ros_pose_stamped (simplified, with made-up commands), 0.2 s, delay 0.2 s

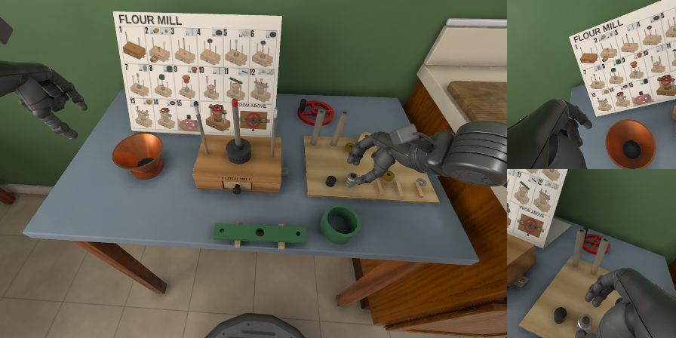R 473 -202 868, 0 37 -93, 100 0 0, 40, tips 15 19 124, 23 74 125, 6 74 125, -10 40 67, -21 39 60. L 458 358 1003, 6 -25 -97, -97 -26 0, 44, tips 15 -6 124, 15 -87 125, 7 -43 74, -10 -40 66, -21 -39 60. Base. Head 4 45. Camera 133 6 1291, 61 4 -79, 6 -100 -1
right_pose: {position: {x: 0.4734, y: -0.2025, z: 0.8679}, orientation: {x: -0.694, y: -0.695, z: -0.135, w: 0.134}}
right_gripper: {position: 0.0400}
right_thumb: {thumb_x: 0.0150, thumb_y: 0.0193, thumb_z: 0.1243}
right_index: {index_x: 0.0234, index_y: 0.0743, index_z: 0.1254}
right_middle: {middle_x: 0.0065, middle_y: 0.0742, middle_z: 0.1251}
right_ring: {ring_x: -0.0097, ring_y: 0.0404, ring_z: 0.0666}
right_little: {little_x: -0.0209, little_y: 0.0391, little_z: 0.0598}
left_pose: {position: {x: 0.4582, y: 0.3585, z: 1.0029}, orientation: {x: 0.787, y: -0.603, z: 0.103, w: 0.080}}
left_gripper: {position: 0.0436}
left_thumb: {thumb_x: 0.0150, thumb_y: -0.0063, thumb_z: 0.1244}
left_index: {index_x: 0.0149, index_y: -0.0865, index_z: 0.1254}
left_middle: {middle_x: 0.0066, middle_y: -0.0433, middle_z: 0.0738}
left_ring: {ring_x: -0.0098, ring_y: -0.0399, ring_z: 0.0659}
left_little: {little_x: -0.0214, little_y: -0.0388, little_z: 0.0596}
base: {forward: 0.0000, left: 0.0000, turn_left: 0.000}
head: {pan: 0.064, tilt: 0.786}

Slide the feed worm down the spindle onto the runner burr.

right_pose: {position: {x: 0.4741, y: -0.2041, z: 0.8681}, orientation: {x: -0.694, y: -0.695, z: -0.135, w: 0.134}}
right_gripper: {position: 0.0402}
right_thumb: {thumb_x: 0.0150, thumb_y: 0.0191, thumb_z: 0.1243}
right_index: {index_x: 0.0234, index_y: 0.0741, index_z: 0.1253}
right_middle: {middle_x: 0.0063, middle_y: 0.0739, middle_z: 0.1251}
right_ring: {ring_x: -0.0098, ring_y: 0.0404, ring_z: 0.0667}
right_little: {little_x: -0.0214, little_y: 0.0391, little_z: 0.0592}
left_pose: {position: {x: 0.4586, y: 0.3571, z: 1.0029}, orientation: {x: 0.787, y: -0.603, z: 0.103, w: 0.080}}
left_gripper: {position: 0.0434}
left_thumb: {thumb_x: 0.0149, thumb_y: -0.0060, thumb_z: 0.1244}
left_index: {index_x: 0.0145, index_y: -0.0868, index_z: 0.1253}
left_middle: {middle_x: 0.0066, middle_y: -0.0433, middle_z: 0.0740}
left_ring: {ring_x: -0.0099, ring_y: -0.0403, ring_z: 0.0657}
left_little: {little_x: -0.0208, little_y: -0.0388, little_z: 0.0592}
base: {forward: 0.0001, left: 0.0001, turn_left: 0.000}
